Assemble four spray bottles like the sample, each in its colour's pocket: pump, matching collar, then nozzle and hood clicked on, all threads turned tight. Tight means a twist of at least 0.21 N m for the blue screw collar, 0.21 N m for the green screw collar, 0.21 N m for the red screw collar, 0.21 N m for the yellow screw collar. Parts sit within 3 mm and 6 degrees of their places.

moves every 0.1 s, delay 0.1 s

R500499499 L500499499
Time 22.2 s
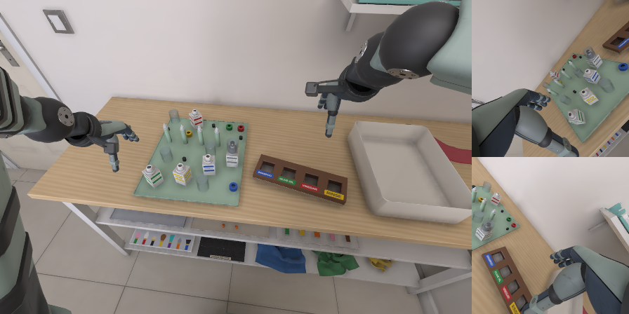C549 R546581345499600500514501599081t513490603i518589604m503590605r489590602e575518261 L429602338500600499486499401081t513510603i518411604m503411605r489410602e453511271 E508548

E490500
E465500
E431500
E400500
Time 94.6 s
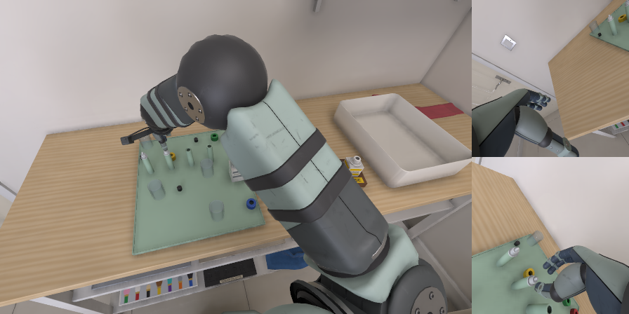C549 R441622364499600499461501592025t512521604i520558605m505558605r492534555e493532298 L373602269501600500553499416081t513510603i518411604m503411605r489410602e436511233 E467548

hold
R501507499
R501514499e497510508
R501517499e500511512
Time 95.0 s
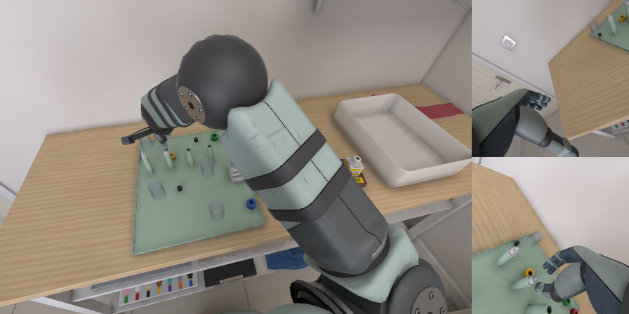C549 R442623364499600499461501592025t512521604i520558605m505558605r492534555e493533298 L373602269501600500553499416081t513510603i518411604m503411605r489410602e436511233 E467548

R501516500e500511511
R501510500
R501503499
R501499499500500500500
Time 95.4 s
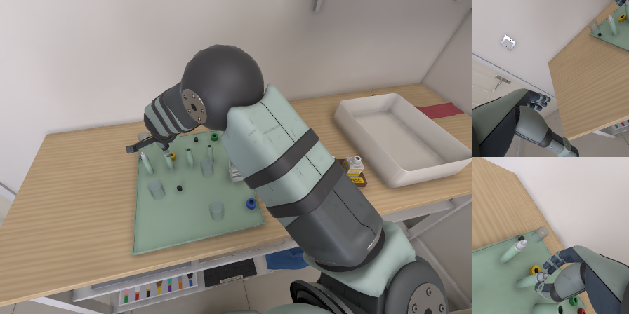C549 R442629364499600499461501592025t512521604i520558605m505558605r492534555e493536301 L373602269501600500553499416081t513510603i518411604m503411605r489410602e436511232 E467548

hold
Rt500502500i500498500m500498500
R501499499t500505500i500495500m500495500
Ri500495500
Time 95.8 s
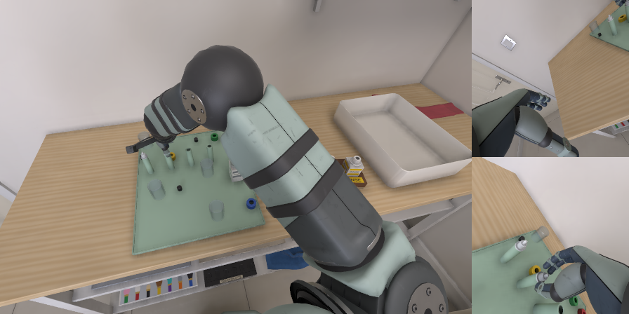C549 R442629364499600499461501592024t512521604i520557605m505558605r492534555e493536302 L373602269501600500554499416081t513510603i518411604m503411605r489410602e436511233 E467548

Rt500505500i500495500m500495500
Rt500504500i500494500m500495500
R501499499t500504500i500495500m500495500
Rt500504500i500495500m500495500
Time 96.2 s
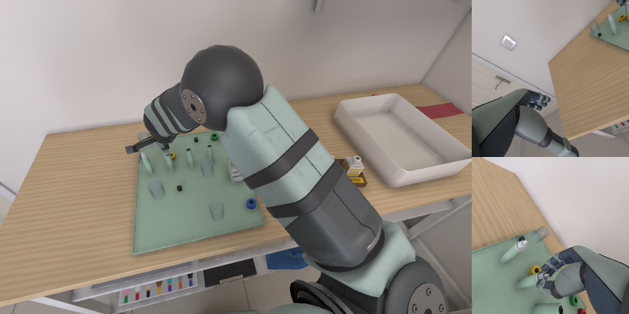C549 R442629364499600499461501592012t512527604i520551606m505551605r492534555e493536301 L373602269501600500553499416081t513510603i518411604m503411605r489410602e436511233 E467548

Rt500501500i500498500m500499500
R501497499t501506498i499497499m500498499r500500499
R501489499t501511496i499495497m500497497r500500497
R501478499t502512495i499494497m499496497
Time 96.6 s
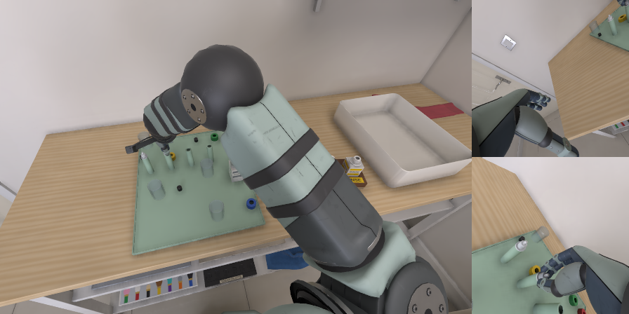C549 R441629364499600499461501592008t512528605i520548606m505548605r492534555e493536301 L373602269501600500553499416081t513510603i518411604m503411605r489410602e436511233 E467548

R502468499t501512496i499493497m499495498
R502462499r500500498
R501460499i498492498m500494498r500500498
R501461499r500500498
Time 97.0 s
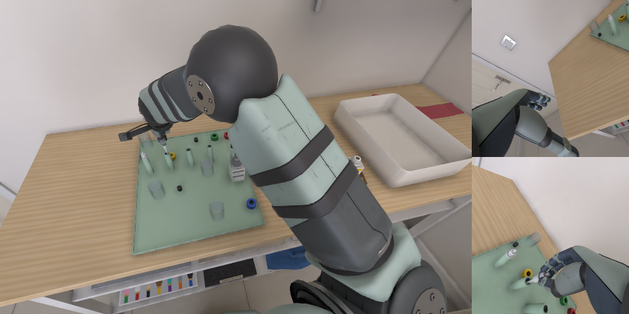C549 R442617364499600499461501592005t512530604i521548605m505548605r492534552e496530298 L373602269501600500553499416081t513510603i518411604m503411605r489410602e436511233 E467548

R504468499t502512496r500500498
R509476499500501500500r500500498
R523480498500503500500i498492497r500500498
R538480498500505500500t502513496r500501498
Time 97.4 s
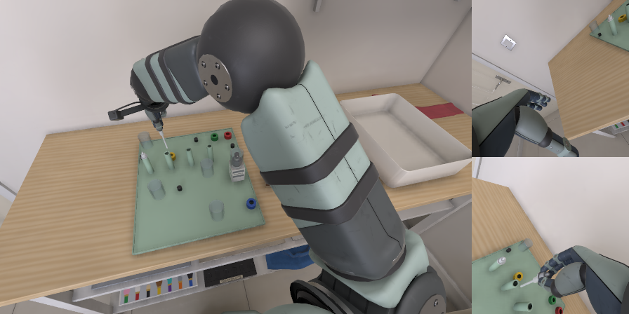C549 R443603364499600499462501592005t512530604i520548606m505547605r492534550e500524294 L373602269501600500553499416081t513510603i518411604m503411605r489410602e436511233 E467548

R550483497501506500500
R558488496501507500500t502514495
R562492496500507500500i498491496m500494497r500501499
R562495496500507500500
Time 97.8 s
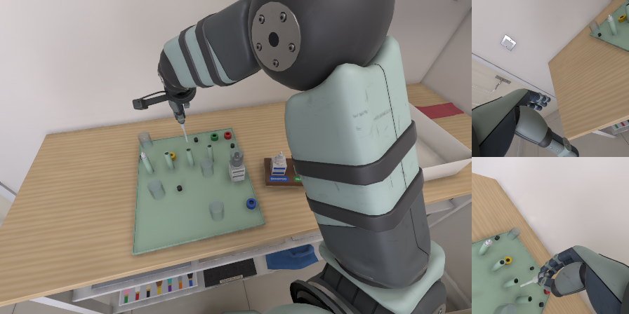C549 R462596363499600500470500595005t512530604i520548606m505547605r492535548e512514289 L373602269501600500553499416081t513510603i518411604m503411605r489410602e436511233 E467548

R562497496501507500500
R562498496501507500500t502515495m500493497r500501499
R562499496500508500500t502515494
R561500496500507500500e526493489
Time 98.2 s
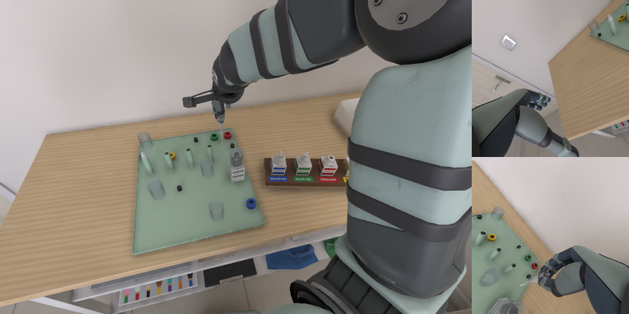C549 R489594362499600501480498598005t512530604i520547605m505547605r492536547e527508284 L373602269501600500553499416081t513510603i518411604m503411605r489410602e436511233 E467548

R557500496501506500500e498494481
R553499496501506500500e479496479
R553498495501507499500e481499486
R557499495501507499500e489501495
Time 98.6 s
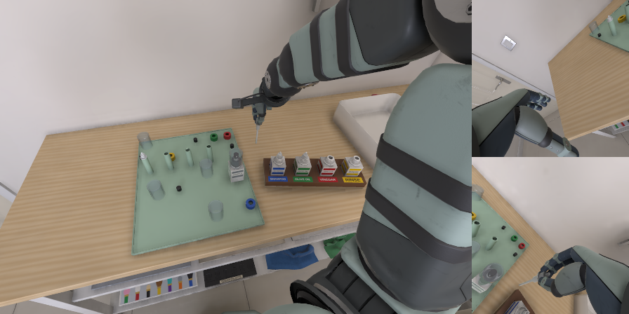C549 R513595360499600502489498599005t512530604i520548605m506548605r492536546e529506277 L373602269501600500554499416081t513510603i518411604m503411605r489410602e435511233 E467548

R561501496501507500500e491502504
R562503496501507500500e491504512
R562505496500507500500e493507520
R561506496500507500500e497509528
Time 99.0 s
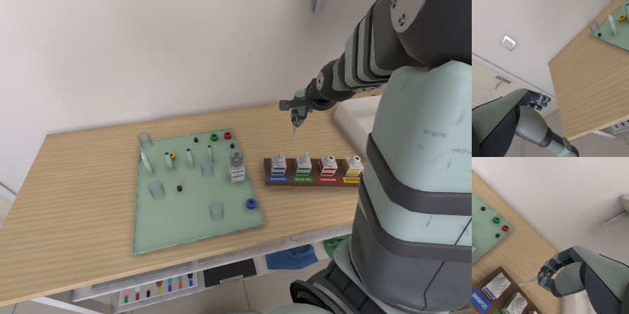C549 R538595359500600504500496600005t512530604i520548605m506548605r492536546e525506277 L373602269501600500553499416081t513510603i518411604m503411605r489410602e435511233 E467548

R556509496501507500500e501511533
R549513497501506500500e504513536
R536515497501505499500e507513531
R522516498e508509521
